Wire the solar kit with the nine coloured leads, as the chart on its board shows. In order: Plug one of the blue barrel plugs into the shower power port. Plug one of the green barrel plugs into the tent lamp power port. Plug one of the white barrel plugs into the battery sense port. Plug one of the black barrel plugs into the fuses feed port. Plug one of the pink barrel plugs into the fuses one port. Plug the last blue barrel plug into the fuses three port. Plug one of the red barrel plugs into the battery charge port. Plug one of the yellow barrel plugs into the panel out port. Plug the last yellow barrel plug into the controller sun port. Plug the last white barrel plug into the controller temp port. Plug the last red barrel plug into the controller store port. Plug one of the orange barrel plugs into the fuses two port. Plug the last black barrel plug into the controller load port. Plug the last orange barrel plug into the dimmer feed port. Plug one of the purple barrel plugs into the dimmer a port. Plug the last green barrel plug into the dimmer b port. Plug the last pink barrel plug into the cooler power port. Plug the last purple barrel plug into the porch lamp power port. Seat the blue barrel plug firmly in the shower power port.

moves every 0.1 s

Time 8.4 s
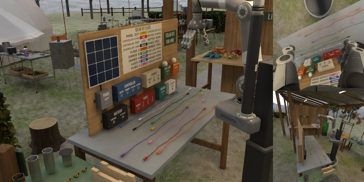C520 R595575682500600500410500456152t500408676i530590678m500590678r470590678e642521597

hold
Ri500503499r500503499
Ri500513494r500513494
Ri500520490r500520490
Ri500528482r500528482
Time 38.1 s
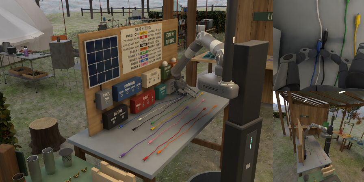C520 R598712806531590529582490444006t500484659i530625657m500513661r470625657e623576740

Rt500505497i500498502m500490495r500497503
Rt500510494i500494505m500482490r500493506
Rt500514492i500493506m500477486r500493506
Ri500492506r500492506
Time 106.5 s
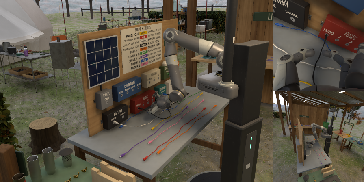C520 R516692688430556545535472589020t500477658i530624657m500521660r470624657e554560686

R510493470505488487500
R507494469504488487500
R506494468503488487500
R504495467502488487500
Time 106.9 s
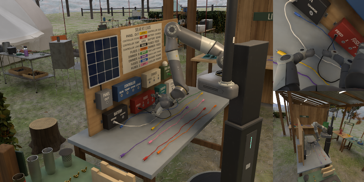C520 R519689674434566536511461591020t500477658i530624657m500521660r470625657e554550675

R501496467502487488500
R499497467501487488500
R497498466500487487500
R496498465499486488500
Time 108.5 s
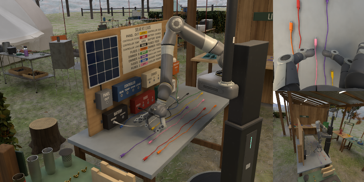C520 R513695609466591476423488563020t500477658i530624657m500521660r470625657e555541659

R498522494497496500500
R500518499498498500500
R501512500
R501506500
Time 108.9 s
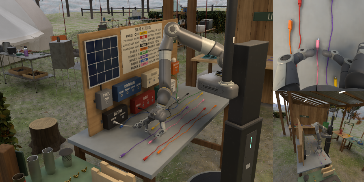C520 R513703607467590472421490560020t500477658i530624657m500521660r470625657e551550663

hold
hold
hold
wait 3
R498504499500503500500
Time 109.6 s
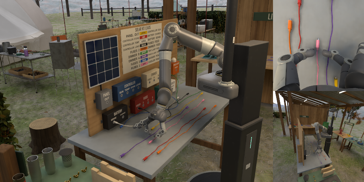C520 R513703607467590472421490561020t500477658i530624657m500521660r470625657e550550664

R497508498500507500500
R496512497500511501500
R496514497500513501500
R498514498500509500500t500502499i500499501m500497499r500498502
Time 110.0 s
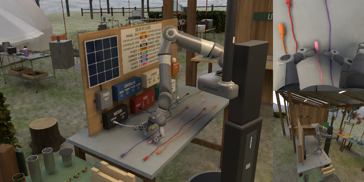C520 R511709606462590478432490573020t500477658i530624657m500521660r470625657e547556660

R499512498501504500500t500500499i500500499m500500501r500501500
R499509499t500503499i500498501m500496499r500498502
R500505500t500505498i500494505m500493497r500493506
R501503500t500501500i500501499m500498499r500499500
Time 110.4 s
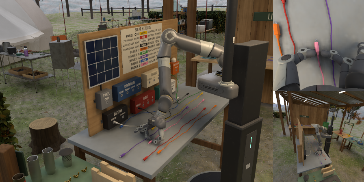C520 R510712606462590479434489574015t500479657i530622659m500517659r470621660e545559658

Ri500503498m500502501r500504496
R500500500t500498502
Rt500502502m500497502
Rt500503501
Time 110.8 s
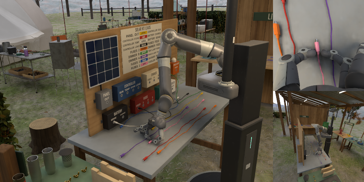C520 R511712606462590479434489574013t500481657i530625657m500517660r470621661e545559658

R500501500t500504501m500495500r500504496
Rt500504501m500494500
Rt500503501m500494500
Rt500500499i500499501m500496498r500504496
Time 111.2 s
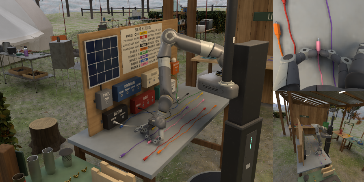C520 R511712606462590479434489574006t500484658i530625657m500513661r470620661e545559658

Rt500501498i500497503m500494496r500502498
R499502500t500505498i500495504m500491495r500501499
R500502500t500506498i500495504r500500499
Ri500496503m500491495r500500499
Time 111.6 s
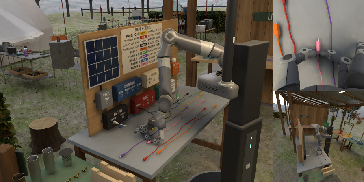C520 R511712606462590479434489574006t500484657i530620661m500513661r470617664e545560658

Ri500494505m500489494r500501500
Rt500506497i500493506r500501499
Rt500507497i500493505m500488493
Ri500497502m500487493r500498502
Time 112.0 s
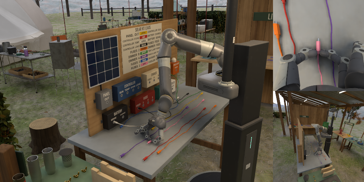C520 R511712606462590479434489574006t500484657i530614666m500513661r470617664e545559658

R500501500t500508496i500501499m500486492r500495504
Ri500498501r500494504
Rt500509496i500496502m500485491r500497502
hold
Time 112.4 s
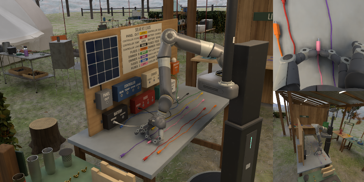C520 R511712606462590480434489574005t500484658i530610668m500513661r470615665e545559658

Rt500510495i500494503m500483490r500494504
R500500500i500495503r500493505
R500495500i500495503m500482489r500493505
R500488500t500511493i500496503m500482488r500493505
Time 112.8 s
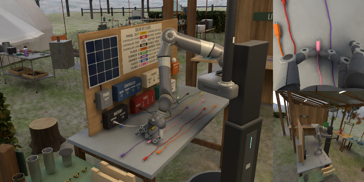C520 R510711606462590480434489574005t500484658i530605671m500512661r470611668e546558658

R501477500499502500500t500512493i500496503m500481488r500495503
R502468503499505500500t500509495i500493503m500486492r500495503
R504463513499509501500t500508495i500495503m500488493r500496502
R508462524499512501500i500496502r500495503
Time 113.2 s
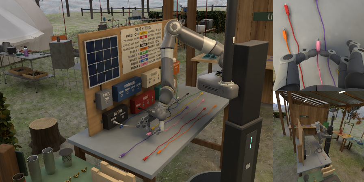C520 R512696610459589482442489581005t500484658i530598675m500512661r470604672e552546659

R512469536499515501500t500509494i500497501m500486491
R515479543499516501500t500511494m500484490r500496502
R516489548498516501500t500512493m500482489
R516495549498517501500t500513492m500480487
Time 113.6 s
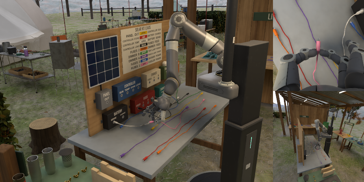C520 R518688629454589491464491593005t500484659i530595676m500512661r470599675e561536670

R516499549499518501500t500514491m500478486r500498501
R516500549499519501500r500497501
R516501548499519501500
R515501547499518501500i500499501
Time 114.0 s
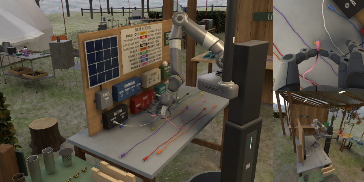C520 R525688651452588503492493599005t500484659i530595676m500512661r470596676e568536684

R515500546499518501500r500498501
R515500546499518501500
R515500547499519502500
R514501548499519502500
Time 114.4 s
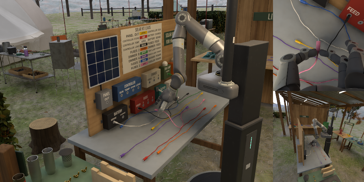C520 R530688670452587513517495598005t500484659i530594677m500512661r470595676e575536695

R511503549499518501500
R506504550499518501500
R499507550499517501500
R491511549499517501500
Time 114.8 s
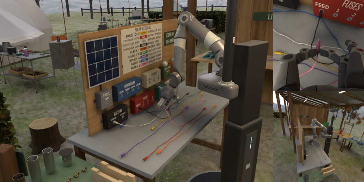C520 R532690693456587524543498590005t500484659i530594677m500512661r470595676e582537704

R483514545499516501500
R477515540499514501500
R475515532500512500500
R475514525500509500500
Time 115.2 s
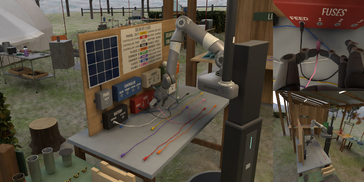C520 R522698712462587532563500577005t500484659i530594677m500512661r470595676e579544706

R478512518500506501500e489515501
R482509514500504501500e492513502
R487506511e494509500
R492505506m500480488r500499500e496506500
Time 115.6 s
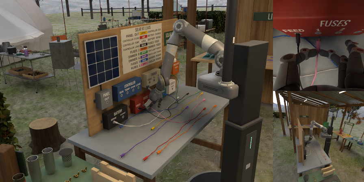C520 R514702718463587533567501574005t500484659i530594677m500512661r470595676e575549706

R496502503t500510494i500498500m500486492r500498501e498503500
Rt500508495m500490494e499501500
Ri500499500r500499500
Ri500501500
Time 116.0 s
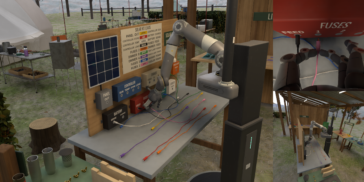C520 R514702718463586533567500574005t500484658i530592677m500512661r470593677e574550706

Ri500502500m500489494r500501499
hold
hold
R497500502500499499500
R494501504
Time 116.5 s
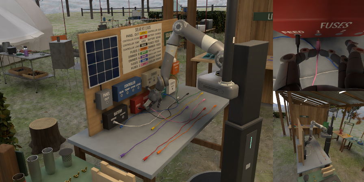C520 R513702719463587533567500574005t500484658i530594677m500512661r470594676e574550706

R493500504
R495500504
R497499503
hold
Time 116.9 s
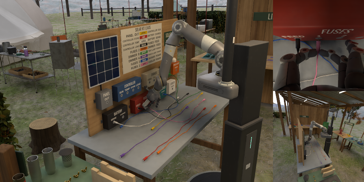C520 R511702720463587533566500575005t500484658i530594677m500512661r470594676e572550705

R499500501
R499500501
hold
hold
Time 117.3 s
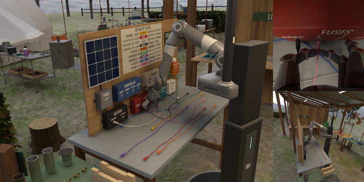C520 R511702720463587533567500575005t500484658i530594677m500512661r470594676e572550705

R500499502t500511493i500502499m500484491r500503499
R500498503i500501499r500502499
R499497505t500513491m500481488r500501500
R499497506t500514490m500478485
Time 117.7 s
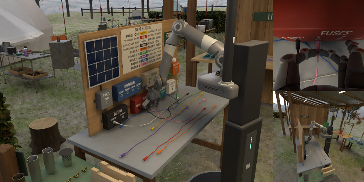C520 R511702721463587533566500575005t500484658i530595676m500513662r470596676e573550705

R498498506t500516490m500475483
R497499506t500517489m500472480
R496499505t500518488m500469476r500499500
R495499506
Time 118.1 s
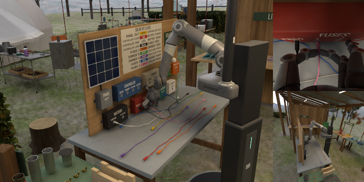C520 R510701722463587533566500575005t500485657i530595676m500514663r470595676e573549705

R494499506i500499500
R494499506t500517490m500468475
hold
hold
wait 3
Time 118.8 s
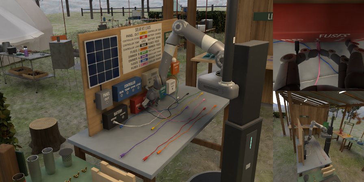C520 R510701722463587533567500575005t500486656i530594676m500514663r470594676e573549705

Rt500516491m500468474
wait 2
R496499503
R498500500
R498500500503499502500
R499500500505499505500
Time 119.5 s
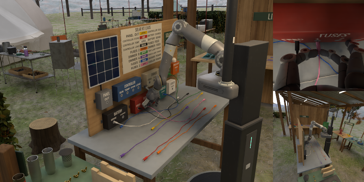C520 R510701722463587534567500575005t500486656i530594676m500514663r470594676e573550705

R499500500506499507500t500516492m500467473
R499500500506499508500
R499500500507499508500
R499500501507499507500
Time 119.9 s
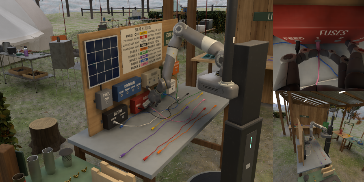C520 R510701722452577542566500575005t500485658i530594676m500513663r470594676e575556712

R499500501506499507500
R499500501506499507500
R499501501507499507500t500518488
R499501501507499508500
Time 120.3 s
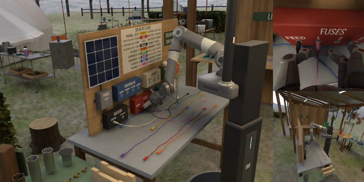C520 R510701722445569547565500576005t500484659i530594676m500512662r470594676e576563715

R500501501506499508500
R500500501506499507500
R500500501506499507500
R500501501507500507500
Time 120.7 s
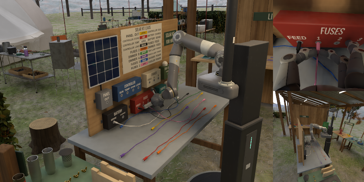C520 R510701722436556552563500577005t500484659i530594676m500512661r470594676e576571718

R500502501507500508500
R499501501506499507500
R498500503503500504500t500519486m500470475
R495500504501500502500
